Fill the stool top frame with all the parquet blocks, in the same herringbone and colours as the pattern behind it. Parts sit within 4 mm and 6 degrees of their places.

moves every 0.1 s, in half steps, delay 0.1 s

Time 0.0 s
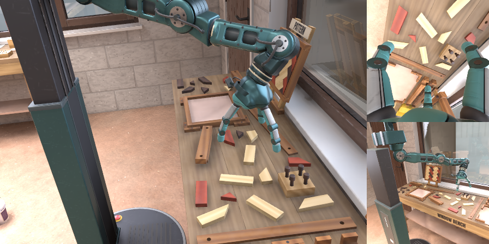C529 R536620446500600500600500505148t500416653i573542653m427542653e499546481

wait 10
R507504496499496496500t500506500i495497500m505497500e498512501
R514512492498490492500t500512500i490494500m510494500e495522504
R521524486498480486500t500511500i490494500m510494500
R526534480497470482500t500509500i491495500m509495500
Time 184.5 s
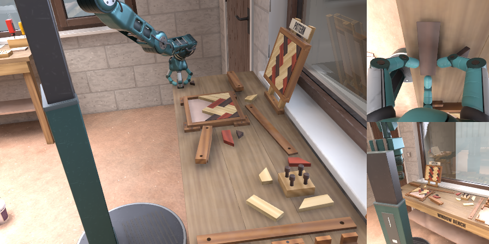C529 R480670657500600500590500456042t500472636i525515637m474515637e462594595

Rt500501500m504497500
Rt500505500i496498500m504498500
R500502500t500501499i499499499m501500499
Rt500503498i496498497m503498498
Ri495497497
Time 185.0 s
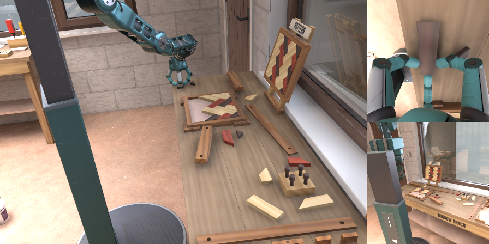C529 R480670657500600501590500456037t500472637i523513637m478513637e462593595

R500496500
R500486500i496497498
R503474495500502500500
R503462489500504500500
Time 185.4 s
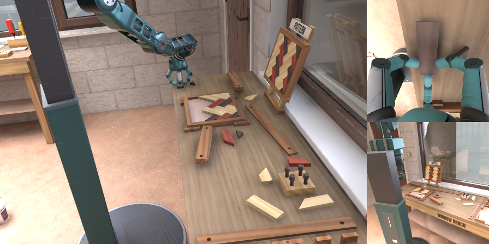C529 R480669657501600500590500456036t500472637i523513637m479512636e461594595

R509450473500508500500
R514442453498514501500
R520442430499520502500
R525448412501524502500
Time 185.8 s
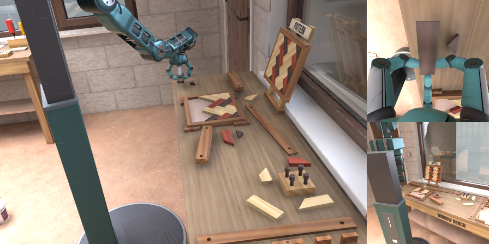C529 R482659652501600500587500450036t500472637i523513637m479512636e459601588

R530458400500528500500
R533468395500532500500
R534476393500534500500
R536484392502536499500
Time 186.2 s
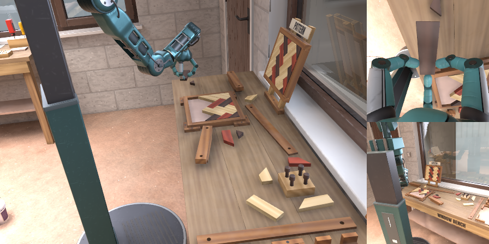C529 R488650632500600501576501434036t500472637i523513637m479512636e457610573

R536490390501536498500
R538496390501536498500
R536504392502534499500
R534512393502532499500i496496497
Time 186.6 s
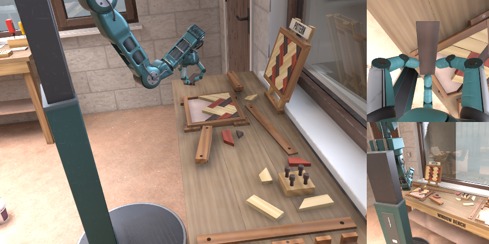C529 R495648609502600503556502417036t500472637i523513637m479512636e454616559

R530520400498528501500i496496497m501499500
R525526410496522501500i496496497
R517532429494516502500i496496498
R511536449495510504500i496496498
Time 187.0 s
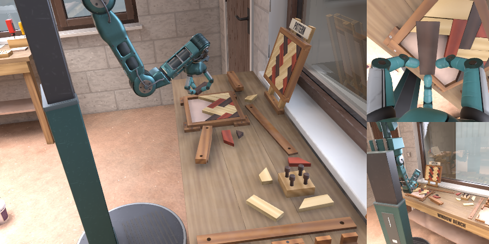C529 R502651588502600503538502408036t500472637i523513637m479512636e450619549

R506532471495504504500i496496498
R503524487496502501500i496496497
R501514496i496496497
Ri496496497
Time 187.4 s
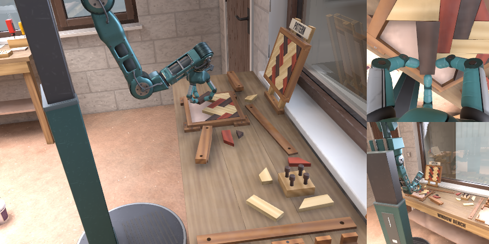C529 R503658581500600500534500406036t500472637i523513637m479512636e449620547

Ri496496497
Ri496496497
Ri496496497
Ri496496497
Ri496496498
Ri496496498m501500500
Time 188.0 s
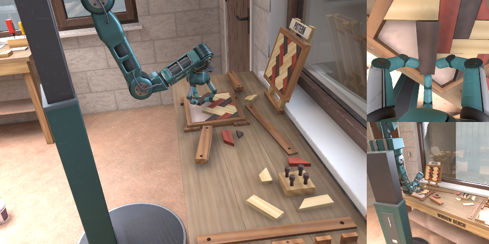C529 R503658581500600500534500406036t500472637i523513637m479512636e448620547

Ri496496497
Ri496496497
Ri496496497
R500502500i497496497
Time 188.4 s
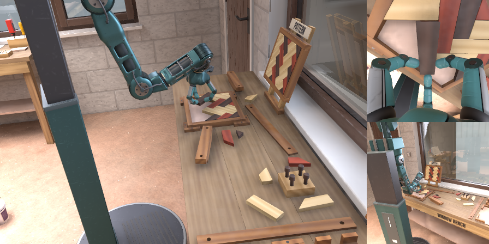C529 R503658581500600500534500406036t500472637i523513637m479512636e448620547

R500506500498500499500i497496497
R500512500i497496498
R500516500496498499500i497496498
R499518498i497496498
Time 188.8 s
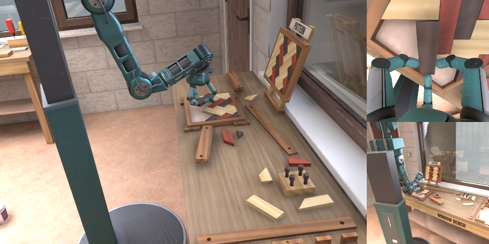C529 R503660581500600499534499406036t500472637i523513637m479512636e448620547

R500514500i496496498
R499514498i496496498
R500514500i496496498
R502516499i497496498
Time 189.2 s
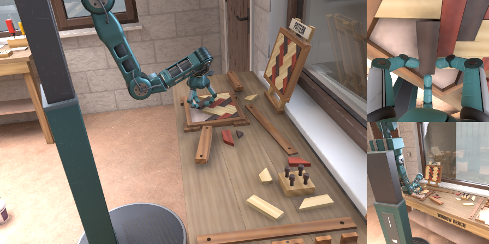C529 R503664580501600497534497406036t500472637i523513637m479512636e447620547

R504512501i497496498
R507506502i497496498
R509502502i496496497
R507500502i496496497
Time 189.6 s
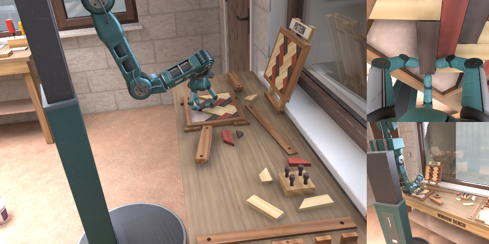C529 R504666581501600497534497406036t500472637i523513637m479512636e448620547

Ri497496498
Rt500502499i498498499
R502500499t500501500i500500501
Rt500499500i501501500m499501500
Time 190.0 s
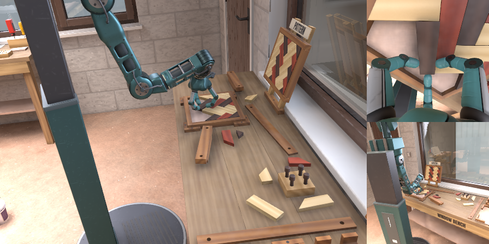C529 R505666581501600497534497406036t500472637i523513637m479512636e448620547

Rt500498500i502501500m498501500
Rt500497500i503502500m497502500
R500500500t500495501i505503500m494504500
Rt500497500
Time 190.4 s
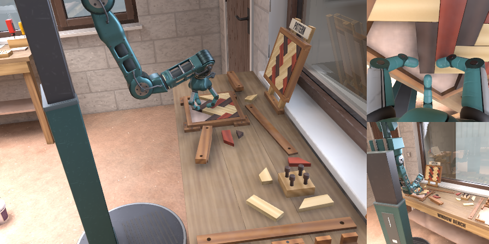C529 R505666581501600497534497406041t500469637i525514637m477513636e448620547

Ri504502500
Rm498501501
Ri501500500
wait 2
R502486499
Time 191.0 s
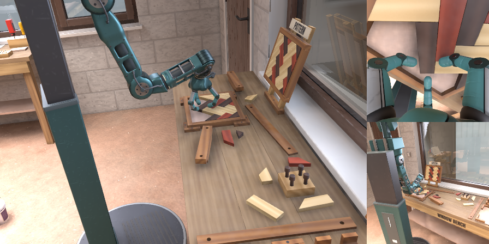C529 R505666581501600497534497406049t500467637i529517637m472516637e448620547

R506470498499498498500
R519452495502496493500
R537444490504494486500t500499502i501500502m499501501
R565444480506488476500
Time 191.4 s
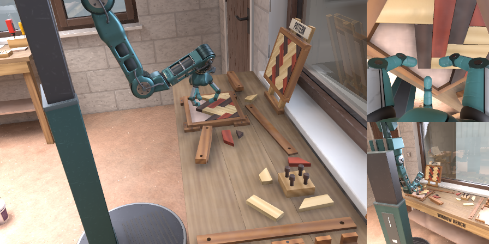C529 R508659580504600499536497407050t500467637i529517637m472516637e450619548

R588450471505482467500
R600466464500476465500
R597484460495470466500
R583506462491468474500
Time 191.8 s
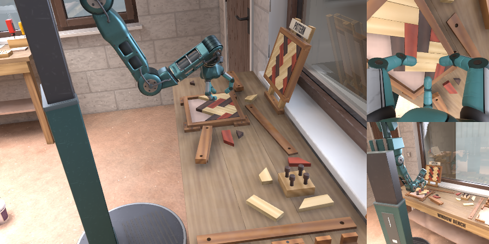C529 R526650574526596503548490413052t500466639i530517639m471517638e458617547

R561522466489472484500
R535532476490478494500
R513530486492486500500
R503520495494492502500
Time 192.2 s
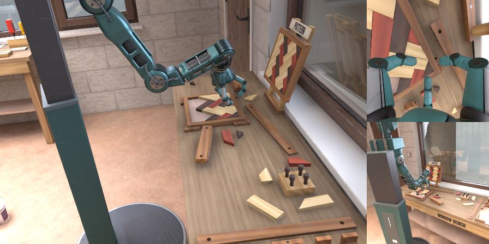C529 R538654568535594503562479424052t500466639i530517639m471517638e465614546

hold
hold
hold
B500500497
B502500489
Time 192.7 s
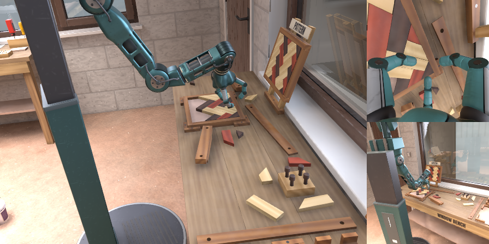C529 R538656568534594502563478426052t500466639i530517639m471517638e466613546

B504500476
R499500498 B506500462
R501500498 B507500451
B508500441
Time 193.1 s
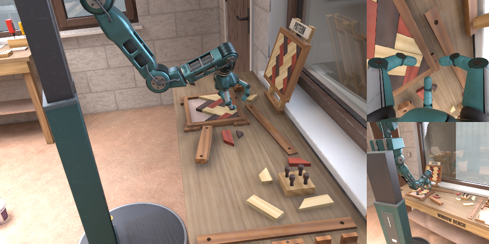C529 R541656560534594500559478422052t500466639i530517639m471517638e467614543

R501500498 B510499433
B511499426
B512499422
B512499420
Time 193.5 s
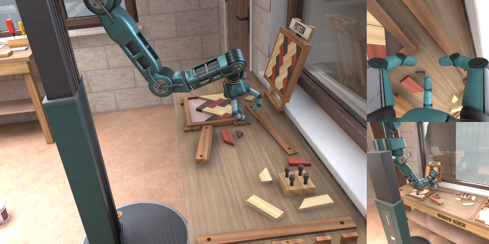C529 R547656536533594493543478412052t500466639i530517639m471517638e472613533

B512499419
B511499422
B510499426
B510499433
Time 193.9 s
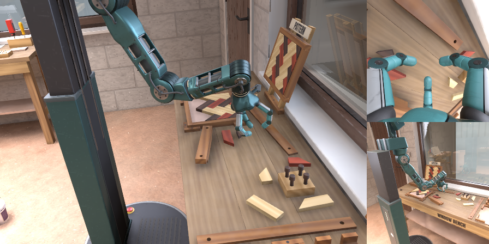C529 R549656505531594486522478405052t500466639i530517639m471517638e475613520

B509499441
B508499451
B505500462
B504500475
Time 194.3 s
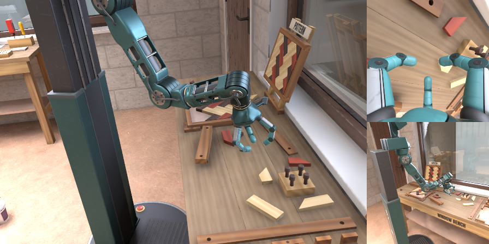C529 R545656482528594481505479402052t500466639i530517639m471517638e475613509

R499498502 B502500488
R501498504 B505500491
R501500504 B512499481
R502502499 B524499463
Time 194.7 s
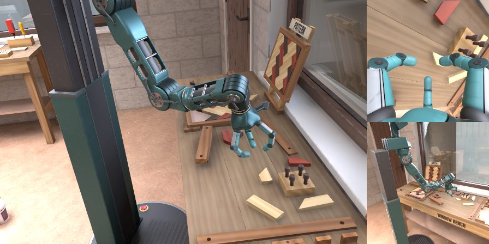C529 R544656476527594479500478402052t500466639i530517639m471517638e475613506

R503504495 B535498449
B543498439
B546497433
B546497432
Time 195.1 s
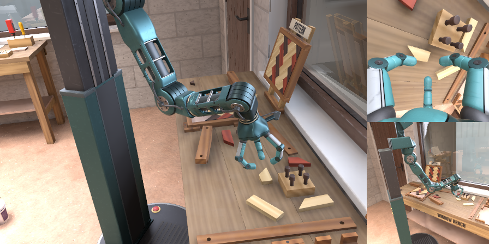C529 R547656455524594475486478403052t500466639i530517639m471517638e483614495

R498498499 B542497438
B535498449
B525499463
R499498504 B513499481
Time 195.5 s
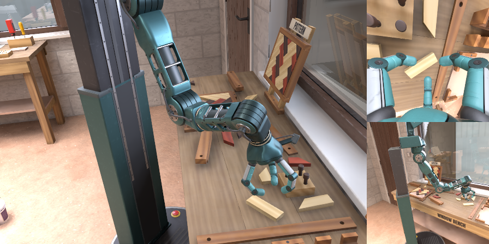C529 R547656426519594472469479407052t500466639i530517639m471517638e491613478

hold
R498496507
hold
hold
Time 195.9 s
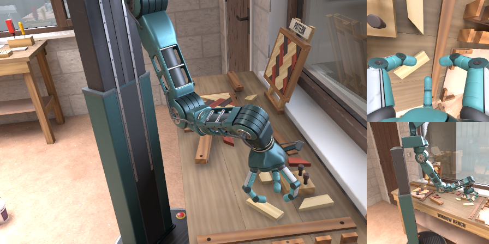C529 R547656422518594471466478408052t500466639i530517639m471517638e493613475

hold
hold
hold
hold
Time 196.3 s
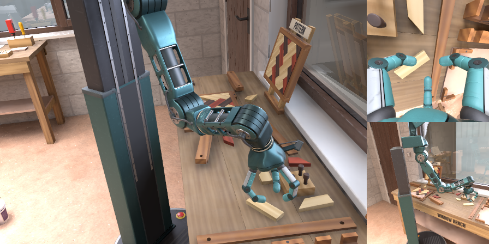C529 R547656422518594471466478409052t500466639i530517639m471517638e493613475

R503496497504504499500
R509496489508508500500
R512502484516508504500
R513510486523508508500
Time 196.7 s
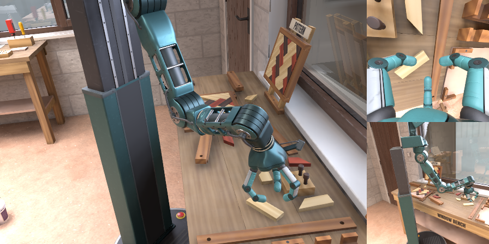C529 R547655421517595473463481409052t500466639i530517639m471517638e494612473

R509516489528506511500
R506520492531504514500
R501522498530500517500
R496520501528496517500
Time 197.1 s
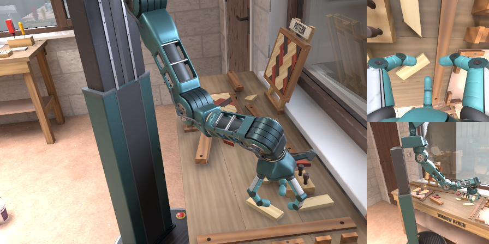C529 R549659419509599491460495408052t500466639i530517639m471517638e500605463

R491514507523492516500
R488506510520492513500
R489502511515492510500
R491500511512492507500
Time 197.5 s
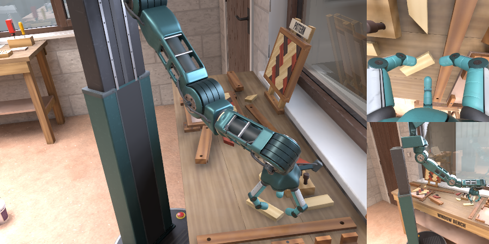C529 R547662421497600509464507407052t500466639i530517639m471517638e506594453

R494502508507494504500
hold
R500502500
hold
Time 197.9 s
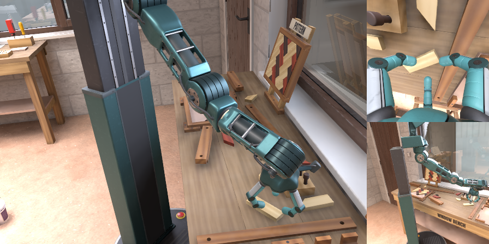C529 R546662422493599514467511406052t500466639i530517639m471517638e508590450

hold
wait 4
R500508500493500496500
R501516502483500492500
R499526504481500491500
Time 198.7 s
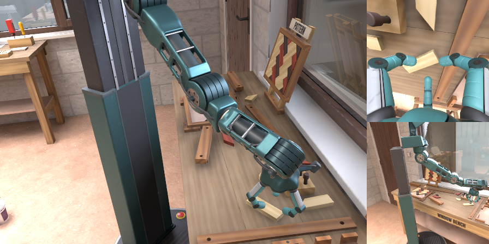C529 R546662422495599512467510406052t500466639i530517639m471517638e507592451

R501530502483500492500
R500528500488500495500
R500522500
R500514500
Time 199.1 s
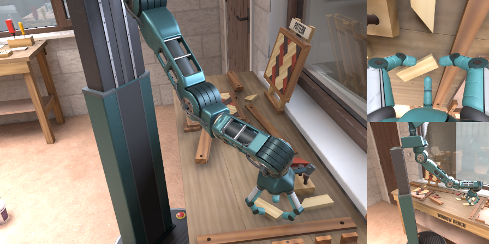C529 R546668422500600501468501405052t500466639i530517639m471517638e503600458

R500508500t500504498i497499498m503498499
Rt500506498i496497498m505497499
Rt500505498m504498498
R500500500t500502499i497498499
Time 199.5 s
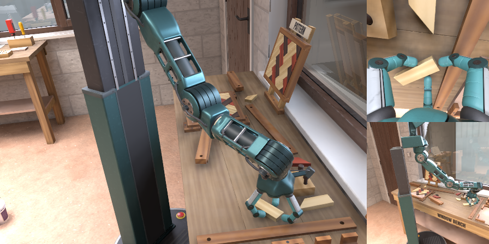C529 R546670422500600500468500405046t500469637i528516637m473516638e503600459

Ri495497499m505497499
hold
Rt500504500i496497500
Rt500501500i498499500m500500501
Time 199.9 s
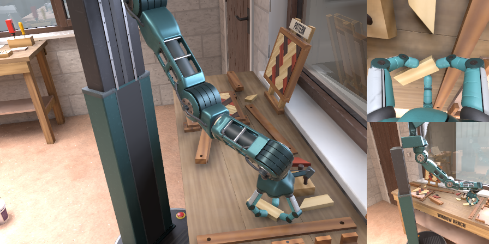C529 R546670422500600500468500405038t500471636i523513636m477513636e503600459

Rt500502499i498499499m503498499
Rt500502498i498499498m504498497
R500498500m503498498
R499488502
R499476504498502499500i499500500
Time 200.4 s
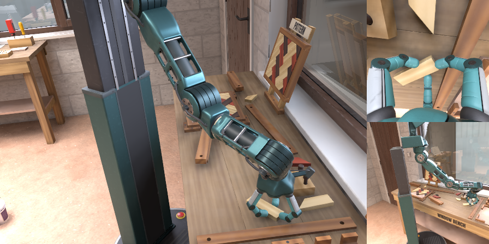C529 R546670422500600500467500405036t500471636i521512636m478513637e503600459

R504468507495506495500
R508464512489510491500
R510458522486514485500
R511452539486518479500t500503499m503498498
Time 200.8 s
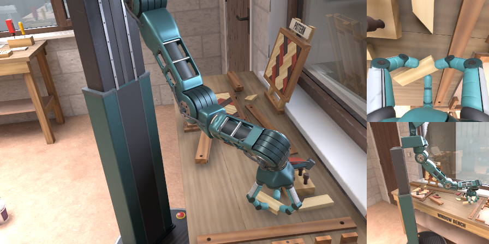C529 R547664423503600496464497407036t500471636i521512636m478513637e500605463

R506448565489518476500m503497498
R499446585493516475500i499499500m504497498
R493448602500512479500
R489454609505508482500
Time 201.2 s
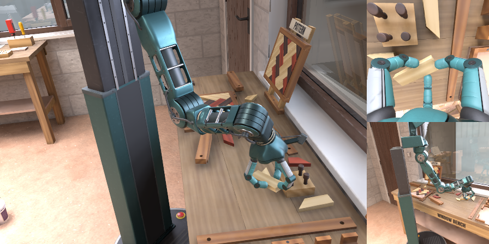C529 R548653435518597486452497412036t500471637i521512636m478513637e491615478

R486464612507504488500
R482470613508500492500
R480476616511494495500
R483482617512490499500
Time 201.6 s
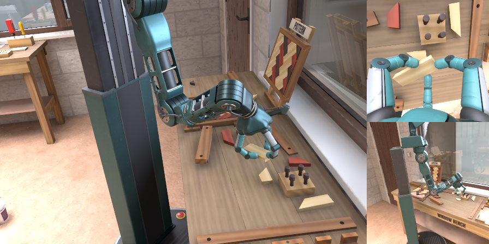C529 R546645458527596489449505414036t500471637i521512636m478513637e482621493

R497490617510486507500m503497497
R511496615510482514500m503497497
R514502617509480518500m503497497
R506508617505478519500m503496498
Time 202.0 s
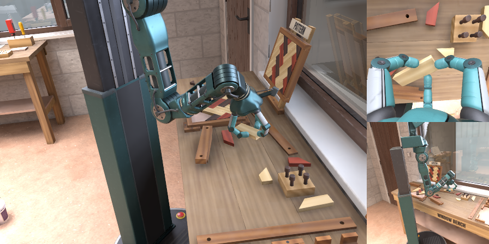C529 R544642483524597498457509410036t500471637i521512636m478513636e477622501

R494510618502478520500t500504498m503496498
R483510619500480521500m503496498
R475510617499482519500m504496498
R470510614499484517500m503496498
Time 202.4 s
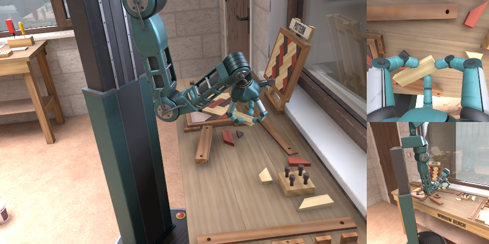C529 R543644508509600501469504405036t500471637i521512636m478513636e478622504

R465508614497488511500m503496498
R461508613498492507500m503496498
R452510611m503496498
R445512607502498501500m503496498
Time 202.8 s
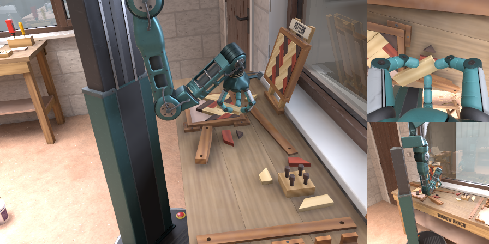C529 R535646532500600499478499402036t500471637i521512636m478513636e475623507

R437514601502496499500i499500500m503496498
R431518594m503496498
R431526580502498499500m503496498
R437532563502498499500m503496498
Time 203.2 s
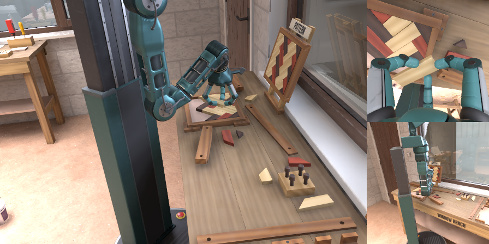C529 R522649553500600499480499402036t500471637i521512636m478513636e469623506

R450536545m503496498
R466536528502498499500m503496498
R483530513m503496498
R493520506m503496498
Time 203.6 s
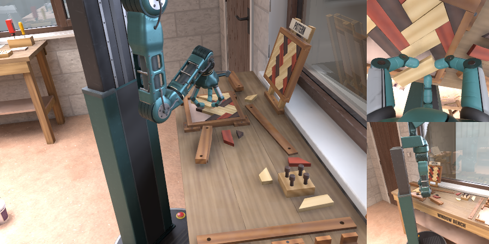C529 R511656563500600499481499402036t500471637i521512636m478513636e466623502

Rm503496498
Rm503496498
Rm503496498
Rm503496498
Rm503496498
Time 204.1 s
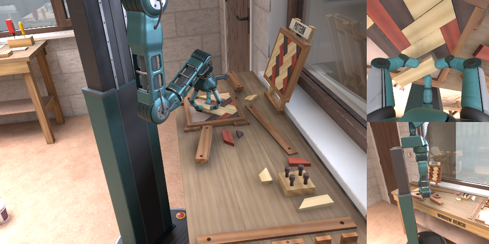C529 R510658564500600500482500402036t500471637i521512636m478513636e465622501

Rm503496498
Rm503496498
Rm503496498
Rm503496498
Rm503496498
Rm503496498
Rm503496498
Rm503496498
Rm503496498
Rm503496498
R500502500m503496498
R499506498498500499500m503496498
R499510496497500497500m503496498
R499516498497500497500m503496498
R499518498497502497500m503496498
